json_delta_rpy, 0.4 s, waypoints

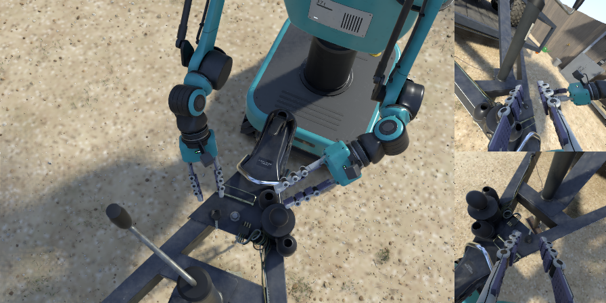R 725 -106 616, 39 37 -84, 58 -81 -8, 40. L 692 78 730, 72 -61 -34, -25 -68 69, 32. Camera 1089 131 1747, -38 -19 -90, -43 90 -1

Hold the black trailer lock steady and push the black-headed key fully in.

{"right": {"position": {"x": 30.9, "y": 28.2, "z": -52.0}, "rotation": {"roll": -8.7, "pitch": 6.8, "yaw": -4.9}}, "left": {"position": {"x": 26.6, "y": -13.8, "z": -38.0}, "rotation": {"roll": -2.4, "pitch": 3.0, "yaw": 2.3}}}
